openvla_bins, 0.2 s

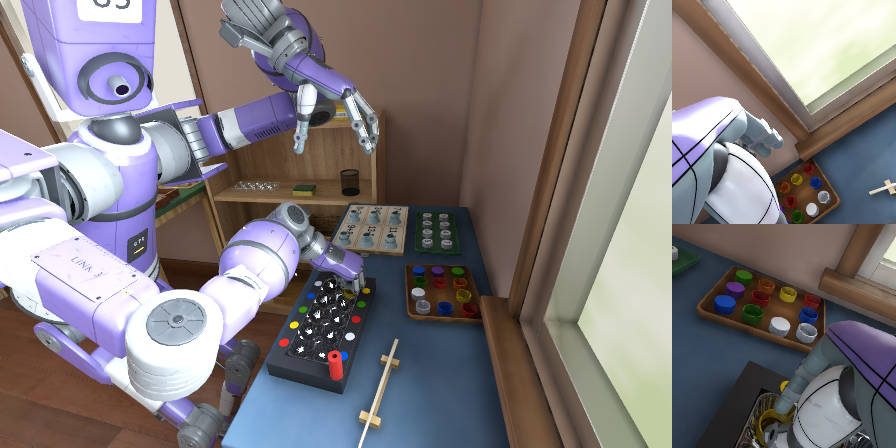R 33 141 691, 15 74 66, 95 7 -30, 4, tips 15 33 125, 16 60 126, 6 44 74, -10 40 66. L -5 -125 481, 8 88 46, -96 -5 26, 96, tips 15 12 123, 21 -106 124, 4 -106 125, -13 -107 122. Base. Camera 492, -8 -88 -46

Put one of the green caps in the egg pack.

137 117 124 122 114 119 9 128 128 128 128 128 128 128 128 128 128 128 128 128 128 128 128 128 128 255 128 128 128 128 128 128 128 128 128 128 128 128 128 128 128
